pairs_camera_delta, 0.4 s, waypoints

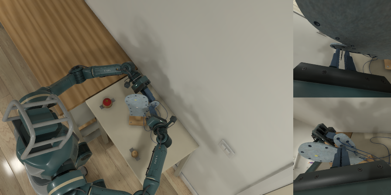R 26 58 1639, -27 -69 67, 69 34 64, 2. L 26 11 1662, 59 80 -3, -44 36 82, 15. Base. Camera 1754, 3 -42 -91

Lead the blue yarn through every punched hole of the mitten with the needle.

R: position x=+1 y=+0 z=+0 rotation rx=+0.7 ry=+0.0 rz=-0.5 grip=-2 | L: position x=+0 y=+0 z=+0 rotation rx=-0.2 ry=+0.0 rz=-0.1 grip=-15 | base forward=+0 left=+0 turn_left=+0.0
